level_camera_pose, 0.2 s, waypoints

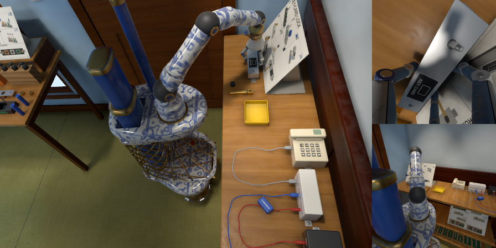R 204 1059 1055, 0 100 0, 100 0 -8, 73, tips 0 -43 146, 36 24 146, -40 25 146. Base. Camera 1097, -14 84 53, 99 16 0
R551765514500600500600500492073t500500500i500500500m500500500 B500500500

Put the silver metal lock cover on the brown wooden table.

R551763514500600500600500492058t500507499i496492499m503496499
